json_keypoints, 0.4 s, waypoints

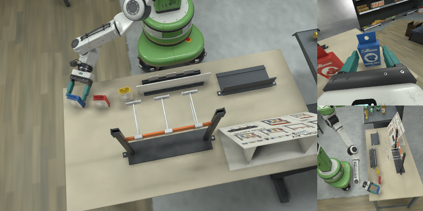R 691 -592 825, 87 -44 -22, -45 -89 0, 70. Base. Camera 1240 -252 1842, -38 3 -92, 19 98 -5
{"arm": {"points": [586.0, -539.1, 851.0, 710.8, -551.4, 824.7, 670.3, -632.0, 824.8]}, "base": [0.0, 0.0, 0.000]}

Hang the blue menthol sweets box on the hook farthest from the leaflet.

{"arm": {"points": [599.5, -545.8, 845.0, 724.3, -558.2, 818.2, 683.7, -638.7, 818.5]}}
